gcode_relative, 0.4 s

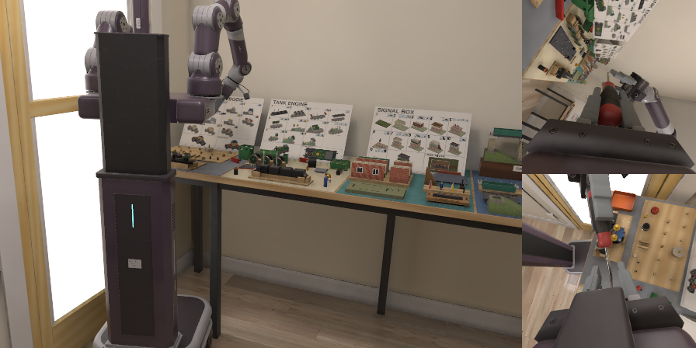R 377 -158 245, -7 54 -84, 99 14 0, 32. L 364 -60 245, 13 -99 -8, 38 -2 93, 31. Base. Camera -1618 -545 507, 96 8 -26, 9 -100 3

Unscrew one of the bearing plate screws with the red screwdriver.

T1 G91 G1 X3.4 Y-23.4 Z25.1 A0.0 B0.0 C0.0 S72.1
T2 G91 G1 X-0.3 Y-0.4 Z-0.1 A0.0 B0.0 C0.0 S20.6
